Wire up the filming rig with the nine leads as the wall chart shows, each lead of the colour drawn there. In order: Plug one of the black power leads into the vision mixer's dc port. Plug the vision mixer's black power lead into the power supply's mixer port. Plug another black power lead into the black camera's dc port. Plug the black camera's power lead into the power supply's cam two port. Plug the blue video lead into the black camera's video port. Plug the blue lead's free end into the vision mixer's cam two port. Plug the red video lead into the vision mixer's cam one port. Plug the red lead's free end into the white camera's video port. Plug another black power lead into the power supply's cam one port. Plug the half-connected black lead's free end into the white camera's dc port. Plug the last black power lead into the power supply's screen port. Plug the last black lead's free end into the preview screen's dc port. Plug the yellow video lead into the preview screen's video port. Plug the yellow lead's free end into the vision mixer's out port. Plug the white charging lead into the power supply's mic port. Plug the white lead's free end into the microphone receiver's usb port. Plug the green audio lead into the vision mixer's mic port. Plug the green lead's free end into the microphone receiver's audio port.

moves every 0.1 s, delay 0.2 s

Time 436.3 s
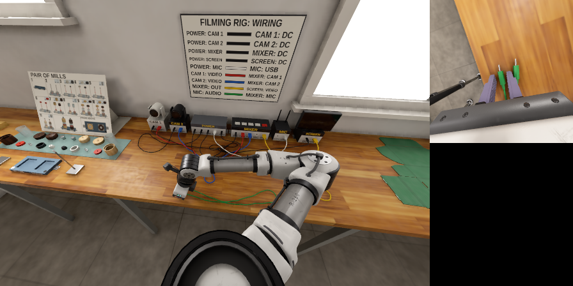C544 R460650324466594507523500597024e568581307

hold
R505504499
R506503499
R507504499
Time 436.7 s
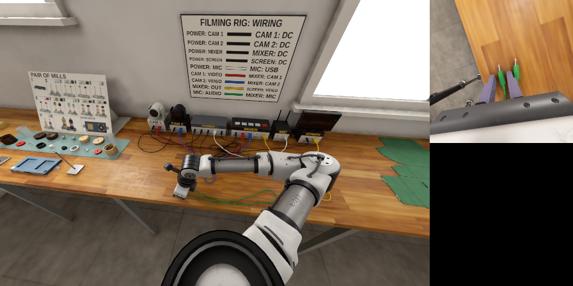C544 R460650325465594508523500597024e569582306

R506506499
hold
hold
R504505500500500498488
